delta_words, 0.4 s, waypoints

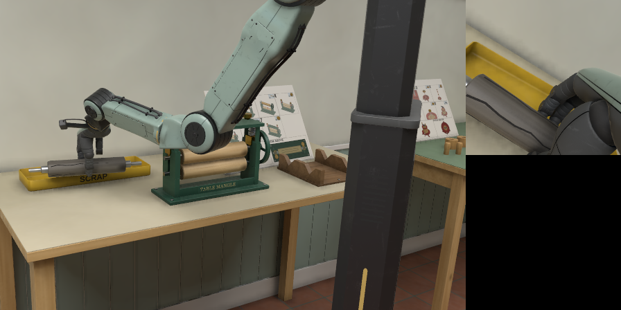R -413 489 1560, -4 99 9, -37 -10 92, 40, tips 19 27 148, 31 86 150, 8 86 149, -14 51 67. Base. Camera 558, 1 27 96, 100 -5 0

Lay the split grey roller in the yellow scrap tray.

R left 31 up 15 away 102 tipaway 7 ccw 10 tipleft 4 close 15t503535488i498480495m499483494r500500500 B500500500
